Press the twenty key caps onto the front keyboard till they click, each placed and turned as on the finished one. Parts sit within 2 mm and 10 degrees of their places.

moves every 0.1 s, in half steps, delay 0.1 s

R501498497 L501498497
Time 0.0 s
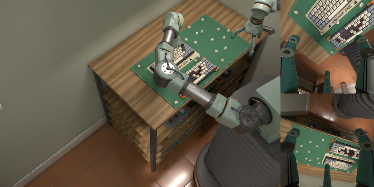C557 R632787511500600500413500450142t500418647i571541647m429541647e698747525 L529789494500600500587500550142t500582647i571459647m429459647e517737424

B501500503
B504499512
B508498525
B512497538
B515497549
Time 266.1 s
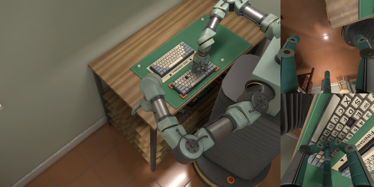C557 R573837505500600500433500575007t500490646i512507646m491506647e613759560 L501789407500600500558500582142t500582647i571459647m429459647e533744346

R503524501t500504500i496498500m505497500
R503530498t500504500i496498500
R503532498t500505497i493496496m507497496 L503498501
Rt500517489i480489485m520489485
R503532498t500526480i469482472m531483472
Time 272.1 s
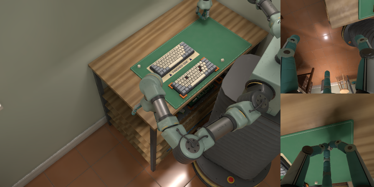C557 R591832607500600501600500510007t500495645i514506646m487506646e656761578 L501789407500600500558500582142t500582647i571459647m429459647e533744346

R481498360498408501500
R481498360497408499500
R483498359497408499500
R483498359499408498500m508497496
R484498361498408501500t500502499
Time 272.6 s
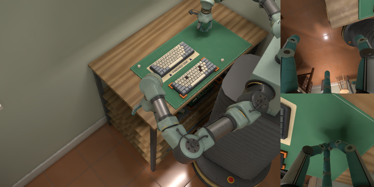C557 R587832577500600501570500571007t500495645i514507646m487506646e655760578 L501789407500600500558500582142t500582647i571459647m429459647e533744346

R482498362498408501500
R482498362498408501500
R482498362499408498500m508498497
R485498363499408498500
R485498363499408498500
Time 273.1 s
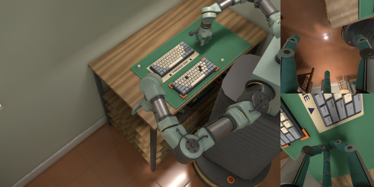C557 R582832546500600501507499600007t500495645i514507646m487506646e642758576 L501789407500600500558500582142t500582647i571459647m429459647e533744346

R483498364498408501500
R484498368498412501500i491497496
R486504385498424501500
R491510408500438500500
R496516442500460500500
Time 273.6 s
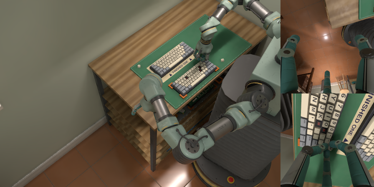C557 R579833518500600501445499584007t500495645i514507646m487506646e623756567 L501789407500600500558500582142t500582647i571459647m429459647e533744346

R500516468498478501500
R503512489
hold
R503500501t500502499
hold
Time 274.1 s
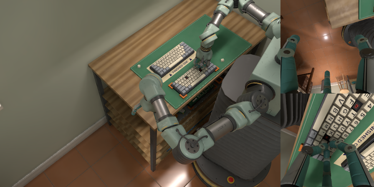C557 R578836513500600500434500575007t500495645i514507646m487506646e620758566 L501789407500600500558500582142t500582647i571459647m429459647e533744346

hold
R503502501
R502504503500498500500
R502506503m509498496
R503506501
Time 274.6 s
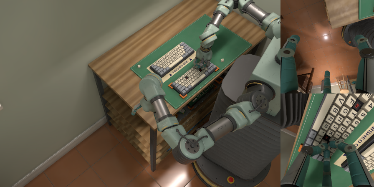C557 R578837513500600500433500575007t500495646i514507646m487506646e620758566 L501789407500600500558500582142t500582647i571459647m429459647e533744346

hold
hold
R503498501
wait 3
R503498501500498500500
hold
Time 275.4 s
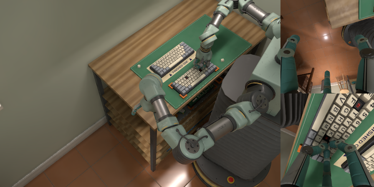C557 R578837513500600500433500574007t500495646i514507646m487506646e620759566 L501789407500600500558500582142t500582647i571459647m429459647e533744346

hold
R503498501
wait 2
Rt500501500i495499498m504499498
Rt500501500i499500500m501500500
Rt500499500i501501500m499501500
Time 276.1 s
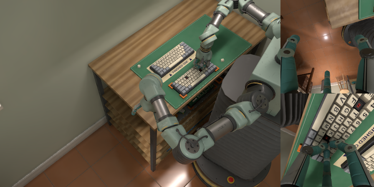C557 R578837513500600500433500574008t500494646i514507646m486506646e620758566 L501789407500600500558500582142t500582647i571459647m429459647e533744346

R503498501t500497500i503501500m498502500
Rt500496500i503502500m497502500
Rt500488500i507505500m493505500
Rt500488500
Rm496504500
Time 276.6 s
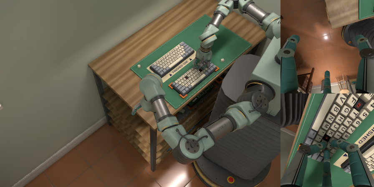C557 R578837513500600500433500574024t500484646i520511646m481510646e620758566 L501789407500600500558500582142t500582647i571459647m429459647e533744346

Ri502502500
hold
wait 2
R497492506t500504500i496498500m504498500
R492488509
R492488509i496498500m504498500
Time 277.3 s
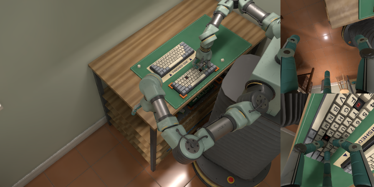C557 R577836514500600500433500574024t500483646i519511646m482511647e620758566 L501789407500600500558500582142t500582647i571459647m429459647e533744346

Rt500504501i496498500m504498500
Ri496498500m504498500
Rt500504500i496498500m504497500
R503500501t500505500i496498500m504497500
R503504501t500505500i496498500m504497500
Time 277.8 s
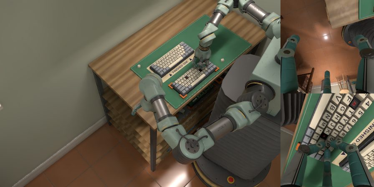C557 R577836514500600500433500574012t500488647i514508647m487507647e620757566 L501789407500600500558500582142t500582647i571459647m429459647e533744346

R503510501t500505500i496497500m504498500
R503518501t500505500i496497500m505498500
R503524501t500505500i496497500m505498500
R504530500t500501500i496498500m501500500
R504532500t500507496i493497496m508496495
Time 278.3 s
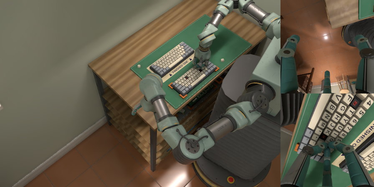C557 R576837514499600500433499574004t500492648i510505647m490505647e620758566 L502789407500600500558500582142t500582647i571459647m429459647e533744346

Rt500518489i480489486m522488485
Rt500528480i469483473m533482472
Rt500530477i466481469m536479467
hold
R505528501t500530478i466481470m536480468
R505512501t500520486i476486480m526485479
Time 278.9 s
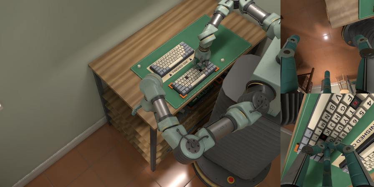C557 R576838514499600500433499574004t500492647i510505646m490505646e620759565 L501789407500600500558500582142t500582647i571459647m429459647e533744346

R505492501t500498496i496498495m505497494e504502502
R508458507499504498500t500484499i512507500m489507499
R513420511497508502500t500480500i515509501m486509500
R520394523495516503500i515509504m485509504
R528398532491522505500t500493501
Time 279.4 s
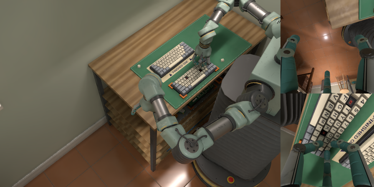C557 R577827516499600499436500577034t500474646i521512646m479512646e624753568 L501789407500600500558500582142t500582647i571459647m429459647e533744346

R527422535492522502500m498502501
R522450529494518501500
R512474516496510500500
hold
R503496501
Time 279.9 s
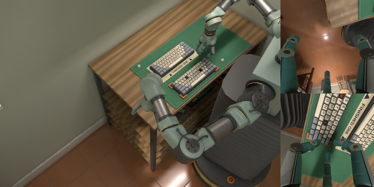C557 R581817521497600494445503584038t500473647i523513647m477514647e634748572 L501789407500600500558500582142t500582647i571459647m429459647e533744346

hold
hold
hold
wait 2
R503500501
hold
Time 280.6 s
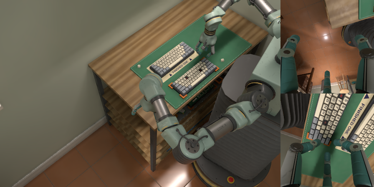C557 R581817521497600494445503583038t500473647i523513647m477514647e634748572 L501789407500600500558500582142t500582647i571459647m429459647e533744346

hold
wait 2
B501505500
B504514500
B507525500
B509535500
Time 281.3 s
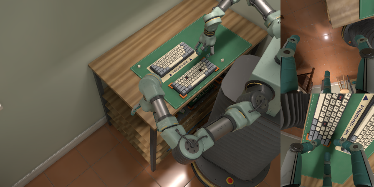C557 R578817519497600494445503584038t500473647i523513647m477514647e630748568 L498788405500600499558501582142t500582647i571459647m429459647e529744343

R493498492502500499500 B511543500
B514550500
B515556501
B516560501
B517563500
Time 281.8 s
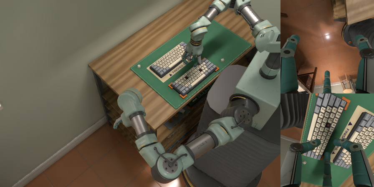C557 R556817500497600494445503583038t500473647i523513647m477514647e608748551 L476789386500600500558500582142t500582647i571459647m429459647e508744325

R503496498 B517563500
B516562501
B516559501
B515554500
B513547500
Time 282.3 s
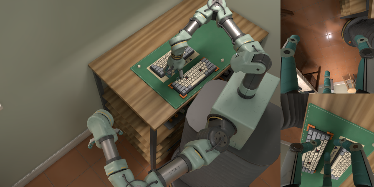C557 R530817478498600495445503583038t500473647i523513647m477514647e583748530 L450789364500600500557500582142t500582647i571459647m429459647e483744303

B510540500
B508531500
B506522500
B503511501
hold
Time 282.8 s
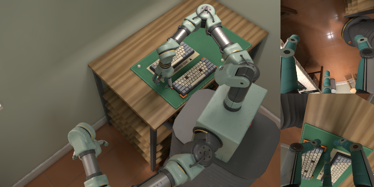C557 R518817469498600495445503583038t500473647i523513647m477514647e572748520 L439789354500600500557500582142t500582647i571459647m429459647e471744294

hold
hold
hold
hold
hold
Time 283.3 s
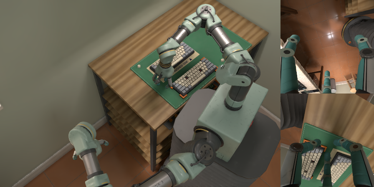C557 R519817469497600495445503583038t500473647i523513647m477514647e571748520 L439789355500600500557500582142t500582647i571459647m429459647e471744294

hold
hold
hold
hold
hold
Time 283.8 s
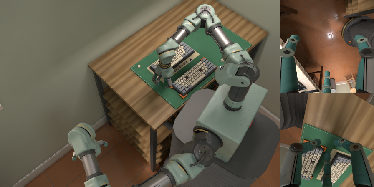C557 R519817469497600495445503583038t500473647i523513647m477514647e571748520 L439789355500600500557500582142t500582647i571459647m429459647e471744293

hold
R505498501
R510498506
R528498516500504500500
R549498529500508500500
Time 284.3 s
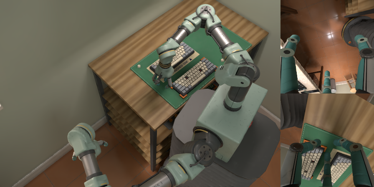C557 R520817470497600495445503584038t500473647i523513647m477514647e573748520 L439789354500600500557500582142t500582647i571459647m429459647e471744293

R581498548502514499500
R606498563502516499500
R623498572502518499500
R628498576501520497500
R630498577501520497500
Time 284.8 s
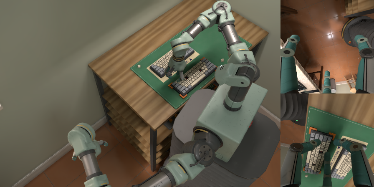C557 R542817483497600496456503590038t500473647i523513647m477514647e599748527 L439789355500600500557500582142t500582647i571459647m429459647e471744293

R630498577502520496500
R630498577503520498500
R629498578502520496500
R629498578501520497500
R628498576501520497500
